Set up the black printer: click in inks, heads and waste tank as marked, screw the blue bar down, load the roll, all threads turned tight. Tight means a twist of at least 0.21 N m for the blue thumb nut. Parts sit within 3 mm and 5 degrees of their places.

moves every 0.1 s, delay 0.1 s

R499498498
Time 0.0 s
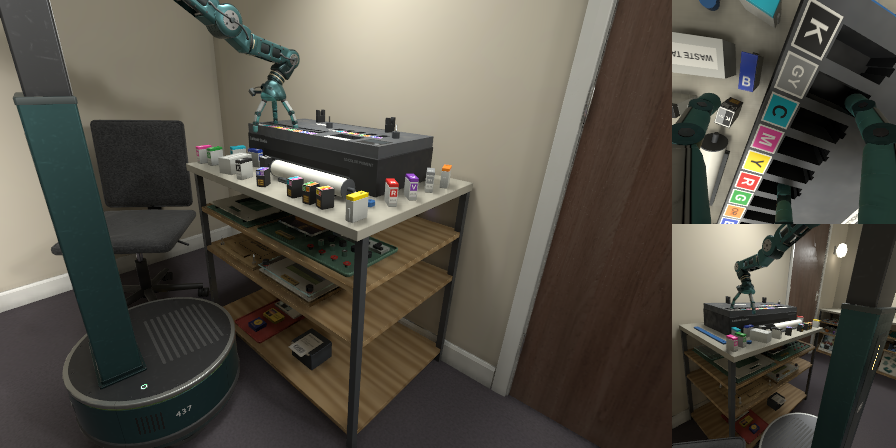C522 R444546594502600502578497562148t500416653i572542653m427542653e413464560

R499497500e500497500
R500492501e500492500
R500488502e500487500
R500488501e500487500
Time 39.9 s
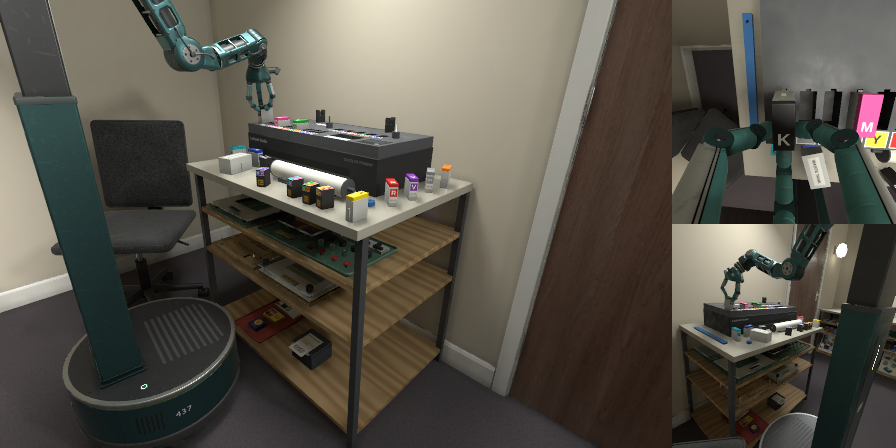C522 R428531613504599516526514405022t500480652i517510652m484509652e388489538

R497500502496500497500t501517492i481483488m515490492
R498501504493500499500i481483487m515490491
R500502505493500500500i481483487m515490491
R502503505494500502500i481483487m515490491
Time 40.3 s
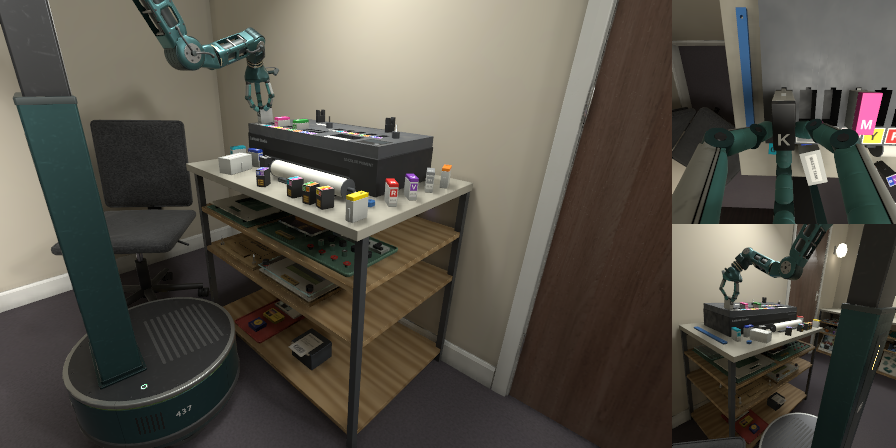C522 R428531614505600508526507404022t500480652i517510652m484509652e389488541

R502504503496500503500t501517492i481483487m515490492
R502504501t501517492i481483487m514490492
R501505500t501517491i481483487m514491492
R500505500t501518491i481483487m514491492
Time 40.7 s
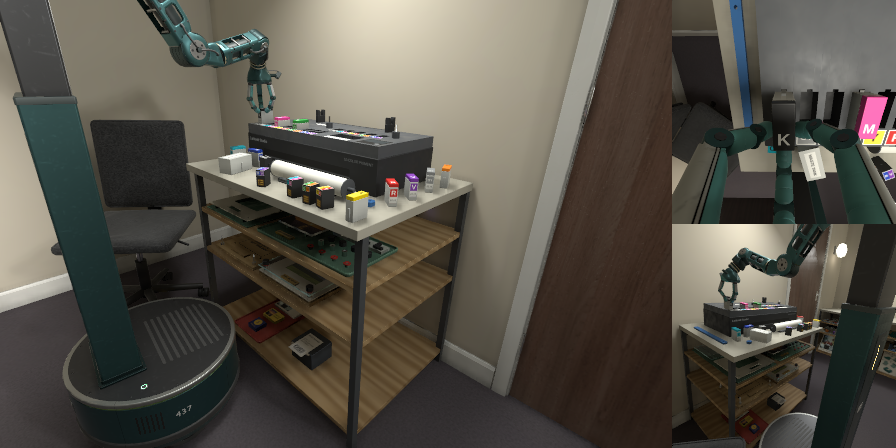C522 R428533615503600505526504404022t500480652i517510652m484509652e391486544

R500505500t501518491i481483487m514491492
R500506500t501517492i481483487m514491492
R500506500t501517492i481483487m514491492
R500505500t501517492i481482487m514491493
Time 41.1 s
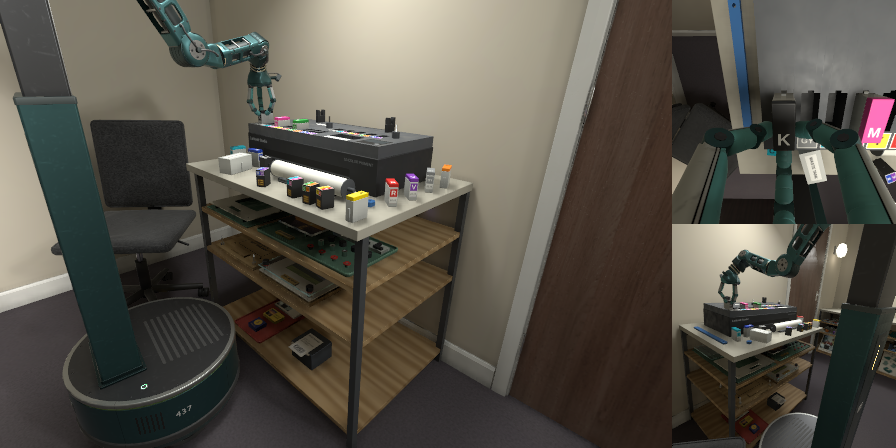C522 R428536615503600505526504404022t500480652i517510652m484509652e391486543

R500505500t501517492i481482487m514491493
R500505500t501518491i481482486m514491492
R500505500t501518491i481482486m514491492
R500503500t501517492i481482487
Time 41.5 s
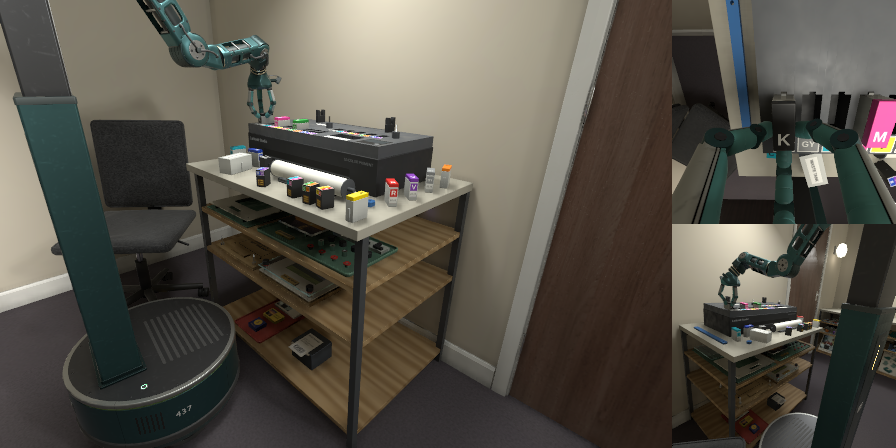C522 R428538615503600505526504404022t500480652i517510652m484509652e391486543

Rt501517492i482482487m514491492
R500500500t501517492i482482487m513491493
Rt501517492i481482487m513491493
R500500500t501514493i484487490m511493494
Rt500505498i494494497m504497498
Rt500499500i501500500m499500500
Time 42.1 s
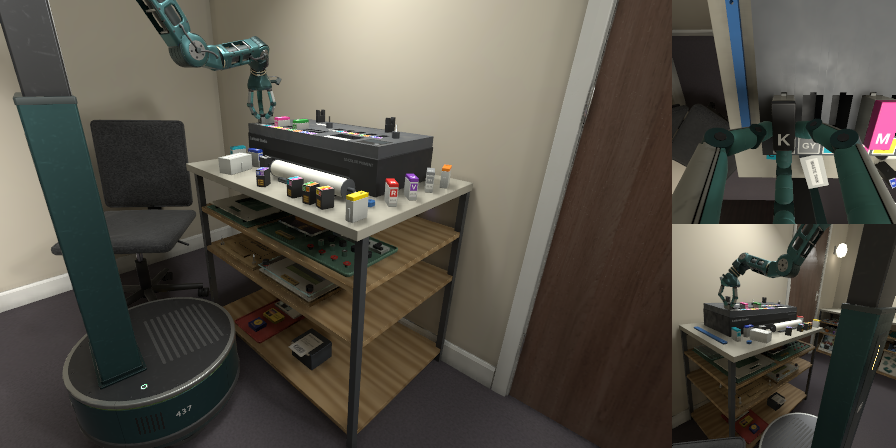C522 R428538615503600505526504404024t500479652i518510653m484509652e391486543

Rt500499500
Rt500499500i501501500m499501500
Rt500498500i501501500m498501500
Rt500497500i502501500m497502500
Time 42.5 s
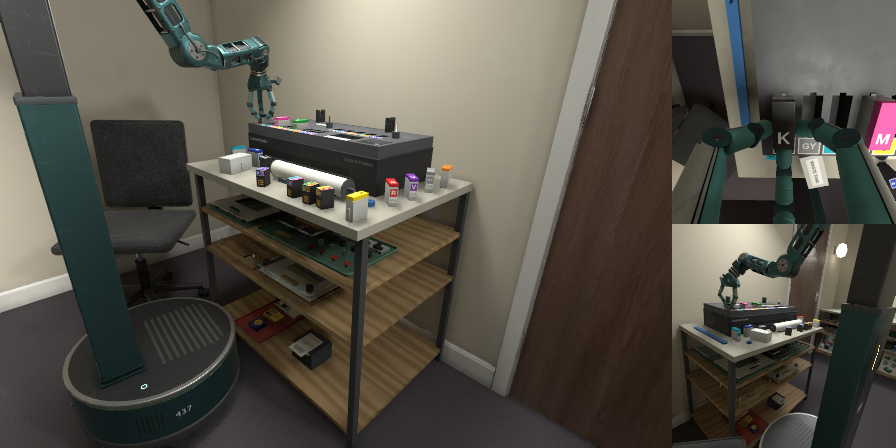C522 R428538615503600505526504404028t500477653i520511653m482510652e391486543

Rt500498499i502501499
Ri502501500m498501500
Ri502501500m498501500
R500499500t500500501
R500491500m498501501
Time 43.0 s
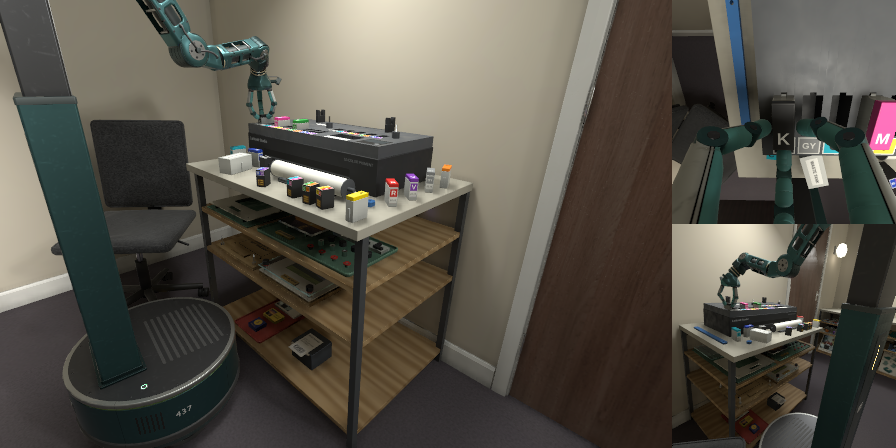C522 R428538615503600505526504404033t500475652i522513653m479512652e391486543

R500482500i497498500m501499501
R501484501499500500500t500506500i492496500m506496501
R502493503t500512500i489494500m511494500
R503500504498500501500t500513500i490494500m510494500
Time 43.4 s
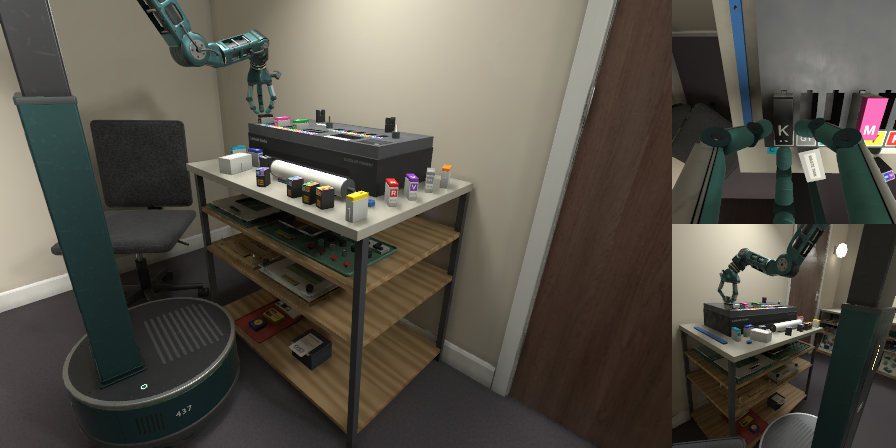C522 R429533615503600504526503404017t500483653i515508653m485508653e391485544

R504501504t500505498i494496497m506496497
R504501504498500501500t500502499i498499499m502499499
R504500504t500503499i496498498m504498498
R503500504499500501500t500510497i490494495m511494495
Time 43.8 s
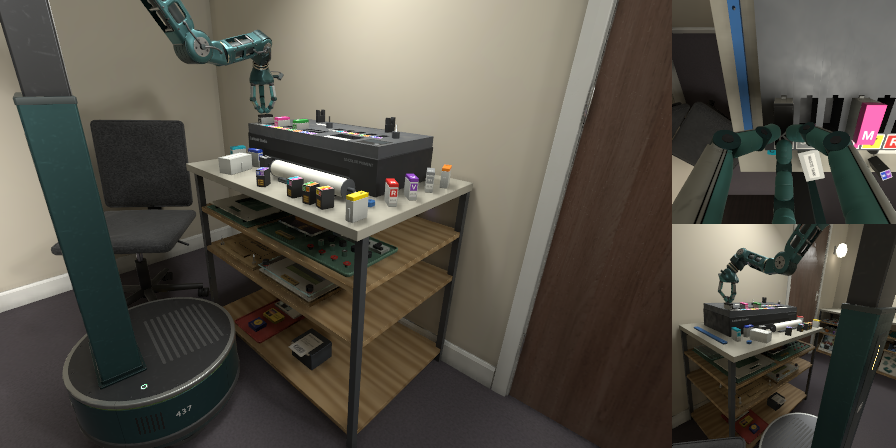C522 R430533617501600502526501404008t500487652i510506652m490506652e394483547

R503501503499500501500t500514493i483490489m517490489
R502502502499500501500t500498501i502501501m498501501
R501503501i504502502m496502502
R500505500t500497502
